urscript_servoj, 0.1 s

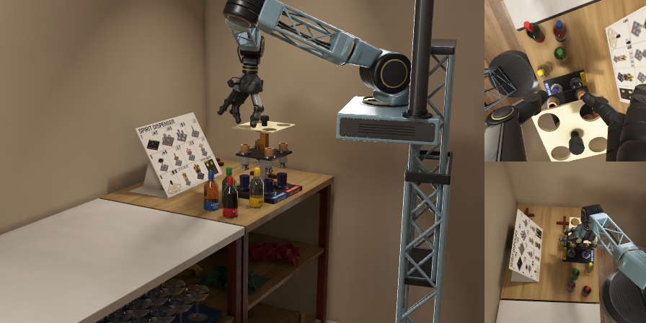R joints -30 64 -77 118 -104 -71 131, 593 -214 317, 6 6 -100, 83 -56 2, 64, tips 0 -45 176, 30 122 159, 0 43 178, -30 125 157. Torso joints 708. Base. Camera -183 2366 827, 28 -93 -24, -96 -29 1
servoj([-0.5225, 1.1243, -1.3522, 2.0651, -1.8120, -1.2386, 2.2799])
rq_move(147)
set_thumb([0.000, -0.045, 0.176])
set_index([0.030, 0.122, 0.159])
set_middle([0.000, 0.043, 0.178])
set_ring([-0.030, 0.125, 0.157])
set_torso([0.708])
set_base([0.000, 0.000, 0.0000])

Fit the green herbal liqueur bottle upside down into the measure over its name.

servoj([-0.5898, 1.1360, -1.2979, 2.0913, -1.7209, -1.2235, 2.3538])
rq_move(145)
set_thumb([0.000, -0.046, 0.176])
set_index([0.030, 0.125, 0.157])
set_ring([-0.030, 0.124, 0.157])
set_base([0.000, 0.000, -0.0001])
